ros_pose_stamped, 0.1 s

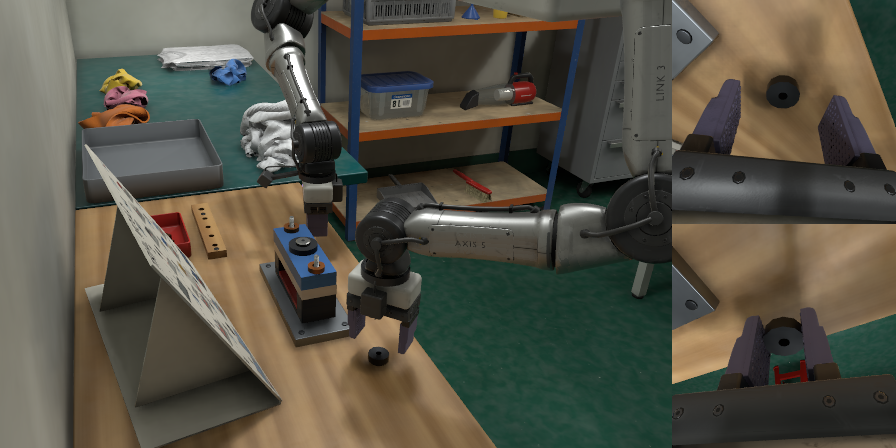R 269 -196 49, 0 0 -100, -37 -93 0, 29. L 327 156 48, 0 0 -100, -60 80 0, 68. Base. Camera 746 820 633, -40 -79 -46, -89 45 2
right_pose: {position: {x: 0.2686, y: -0.1963, z: 0.0491}, orientation: {x: -0.982, y: 0.191, z: -0.002, w: 0.001}}
right_gripper: {position: 0.0289}
left_pose: {position: {x: 0.3274, y: 0.1564, z: 0.0485}, orientation: {x: -0.315, y: 0.949, z: 0.000, w: 0.001}}
left_gripper: {position: 0.0676}
base: {forward: 0.0000, left: 0.0000, turn_left: 0.000}

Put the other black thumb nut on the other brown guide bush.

right_pose: {position: {x: 0.2846, y: -0.1803, z: 0.0831}, orientation: {x: -1.000, y: 0.022, z: -0.001, w: 0.001}}
right_gripper: {position: 0.0198}
left_pose: {position: {x: 0.3334, y: 0.1604, z: 0.0235}, orientation: {x: -0.314, y: 0.949, z: -0.001, w: 0.002}}
left_gripper: {position: 0.0560}
